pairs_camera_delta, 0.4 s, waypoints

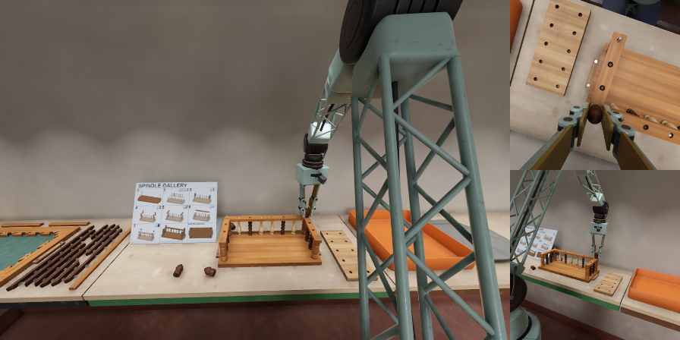R 254 204 837, 0 94 34, -98 7 -20, 27. Base. Head -21 20. Camera 1482, 0 -94 -34

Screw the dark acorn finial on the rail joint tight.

position x=+0 y=-1 z=+0 rotation rx=+0.1 ry=+6.1 rz=+2.2 grip=+13 | base forward=+0 left=+0 turn_left=+0.0
